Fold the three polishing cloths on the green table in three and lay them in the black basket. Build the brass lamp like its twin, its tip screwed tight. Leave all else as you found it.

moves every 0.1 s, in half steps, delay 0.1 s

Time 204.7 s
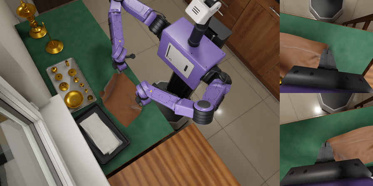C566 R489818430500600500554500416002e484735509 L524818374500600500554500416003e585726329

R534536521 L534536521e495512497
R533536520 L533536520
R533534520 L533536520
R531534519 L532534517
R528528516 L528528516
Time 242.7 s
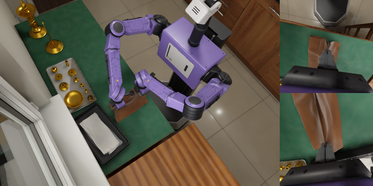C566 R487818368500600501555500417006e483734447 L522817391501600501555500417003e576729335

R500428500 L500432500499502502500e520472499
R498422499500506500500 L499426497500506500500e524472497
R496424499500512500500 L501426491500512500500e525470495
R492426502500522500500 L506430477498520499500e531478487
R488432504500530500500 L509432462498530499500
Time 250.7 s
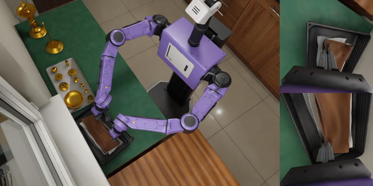C566 R455826353476595480427469439005e483744441 L482826320476595480427469439014e578763327

R503496499505500496500 L502498501503500495507
R502496501505500496505 L503496502503500495513
R503496499506500495500 L503498502507500493500
R505500503507500490500 L507500505508500491500
R512502508513500485500 L510502510513500485500
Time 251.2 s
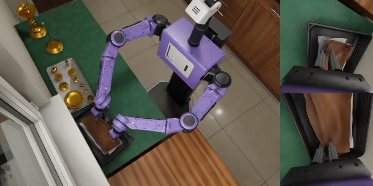C566 R456825352479596483426473438017e484745439 L483825321479596482426473438017e577762328

R517504514516500480500 L517502514516500480500
R521502519520500477500 L521500519517500478500e479508520
R519498518517500478500 L522498517517500478500
R519494515515500481500 L519496515515500481500
R514488512512500486500 L514488512512500486500
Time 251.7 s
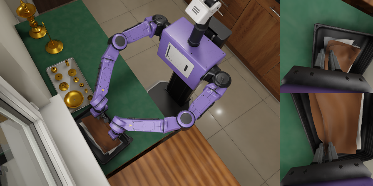C566 R459826355493600494424491436017e486747435 L486826324493600494424491436017e574763331

R509482508 L509482508508500491500
R507472505505500496503 L505472503503500495503
R503462502 L503462502
R502450501501500498504 L502450501501500498505
R500440500 L502440501
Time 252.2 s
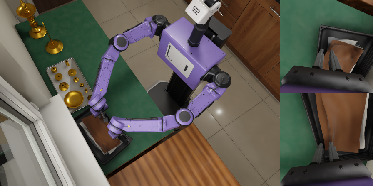C566 R461821357500600500424500436020e488746434 L488821325500600499423500436020e572761333

R501432503500500500508 L500432500500500500508
R505428503 L502428504e503472495
R507430505500500500504 L505432506500500500504
R508442506 L507442507
R507460505 L508460506
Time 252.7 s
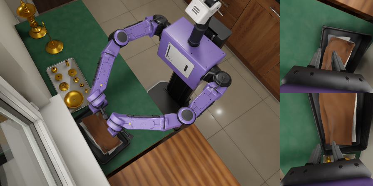C566 R462807357500600500424500435035e488738436 L488807326500600500423500436036e572755332

R505478503 L505478503
hold
hold
hold
hold
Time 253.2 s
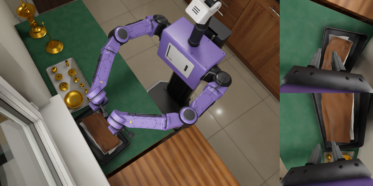C566 R463802358500600500424500436035e488735437 L489801326500600500423500436036e573752331

B500500504
B500500512
R500500500 B500500524
R501500498 L502500497 B500500536
R502500497 L504500495 B500500546
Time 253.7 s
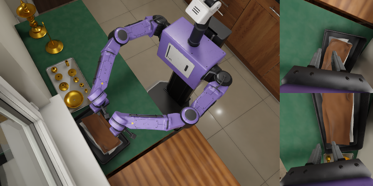C566 R465802354500600500425500433035e488735434 L493801323500600500425500433036e576752331

B500500555
R503500497 B500500563
L503500500 B500500571
B500500577
B500500581
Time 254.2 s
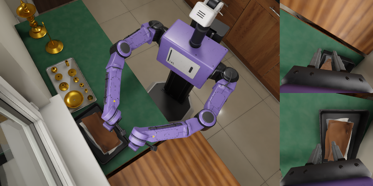C566 R485802329500600500440500420035e492735412 L518802304500600500440500420036e599752328

R503498500 B500500584
R503498500 B500500586
B500500587
B500500586
B500500583
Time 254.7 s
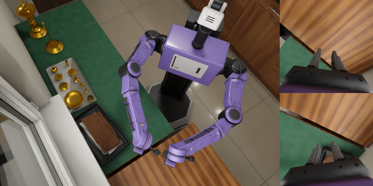C566 R523802301500600500466500406035e505735382 L562802287500600500466500406036e632752333

B500500578
B500500572
B500500565
R498500500 B500500557
B500500548
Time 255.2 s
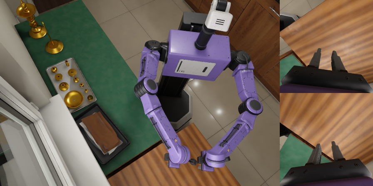C566 R563802286500600500492500400035e524735360 L604802283500600500492500400036e659752346

R496500501 B500500538
L496500500 B500500527
B500500516
R494500500 L494498500
B500500502
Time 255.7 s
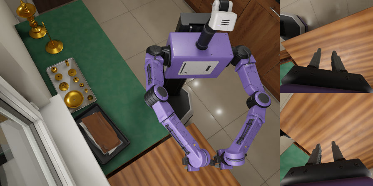C566 R582802283500600500504500400035e535735351 L623802285500600500504500400036e670752354

B500500502
L500500500 B500500504
B500500506
B500500507
B500500509
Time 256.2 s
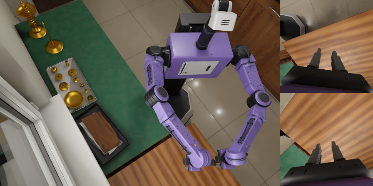C566 R583802282500600500506500400035e535735350 L625801285500600500505500400036e671752355

B500500511
B500500512
B500500513
B500500514
B500500516
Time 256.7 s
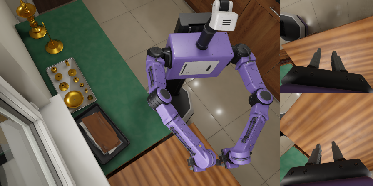C566 R589802282500600500509500400035e539735348 L631802286500600500509500400036e674752358

B500500517
B500500517
B500500518
B500500518
B500500519
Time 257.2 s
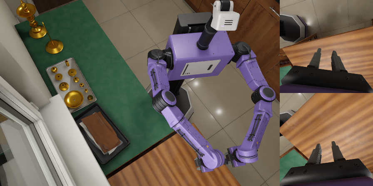C566 R598802282500600500515500401035e544735345 L640802288500600500515500401036e679752362

B500500519
B500500519
B500500519
B500500519
B500500519
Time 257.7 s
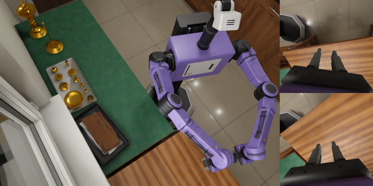C566 R609802282500600500522500402035e551735341 L650801291500600500522500402036e684752368

B500500518
B500500517
B500500516
B500500516
B500500515
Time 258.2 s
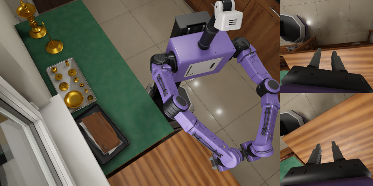C566 R619802283500600500528500404035e557735339 L659801295500600500528500404036e688752373

B500500514
B500500512
B500500511
B500500510
B500500508
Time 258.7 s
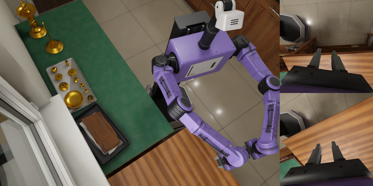C566 R626802284500600500532500405035e562735337 L666801298500600500532500405036e691752377

B500500507
B500500505
hold
B500500501
hold
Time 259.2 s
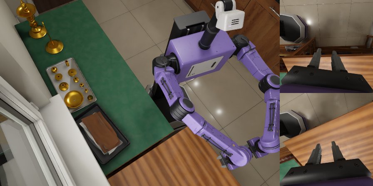C566 R630802285500600500534500406035e564735336 L669801299500600500534500406036e693752380

hold
hold
hold
hold
hold
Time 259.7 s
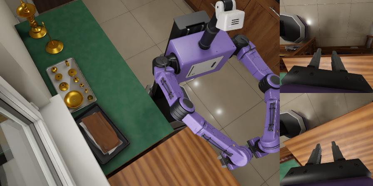C566 R630802285500600500534500406035e564735336 L669801299500600500534500406036e693752380

hold
hold
hold
hold
hold
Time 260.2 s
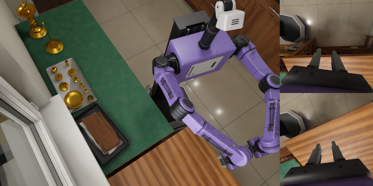C566 R630802285500600500534500406035e564735336 L669801299500600500534500406036e693752380

hold
hold
hold
hold
hold
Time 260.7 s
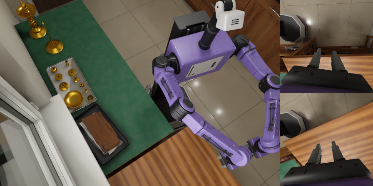C566 R630802285500600500534500406035e564735336 L669801299500600500534500406036e693752380

hold
hold
B496500500
B487500500
B475500500
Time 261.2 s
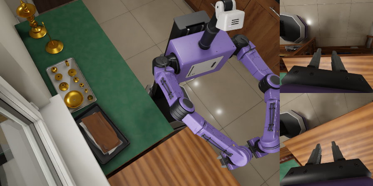C566 R630802285500600500534500406035e564735336 L669802299500600500534500406036e693752380

B463500499
B452500499
B443500499
B437500499
B432500499
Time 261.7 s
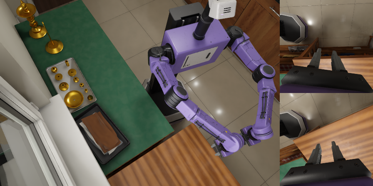C566 R623802303500600500534500406035e557735355 L662802318500600500534500406036e686752398

B429500499
B429500499
B431500499
B436500499
B442500499
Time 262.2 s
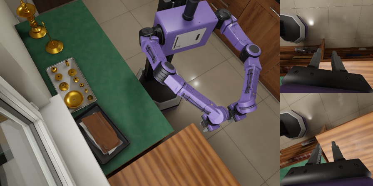C566 R610801336500600500534500406035e545735388 L650801351500600500534500406036e674752430

B451500499
B461500499
B473500500
B486500500
B496500498
